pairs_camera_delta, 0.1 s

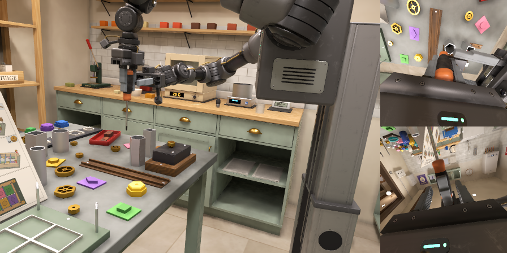R -193 -148 944, -46 24 -86, 89 17 -43, 56. L -204 -127 928, -8 97 24, 46 -18 87, 29. Base. Camera 388, 7 -97 -24

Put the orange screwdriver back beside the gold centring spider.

R: position x=-8 y=+4 z=-15 rotation rx=+0.1 ry=+0.1 rz=+0.1 | L: position x=+0 y=+0 z=+0 grip=-29 | base forward=+0 left=+0 turn_left=+0.0
